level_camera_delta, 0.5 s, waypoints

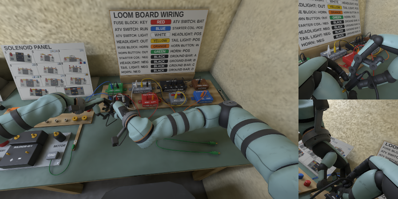R -153 410 298, -58 74 36, -29 -59 75, 1, tips 13 30 104, 13 49 105, 6 38 53. L -160 432 305, 67 71 -24, -34 0 -94, 12, tips 14 -22 90, 14 -57 91, 6 -36 61. Base. Head -5 43. Camera 546, 1 74 67, 100 -1 0

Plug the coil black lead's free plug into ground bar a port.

R521481514495501491499t501511496i502489496m500500500 L477495505500500500501t500500500i500500500m500500502 B500500500
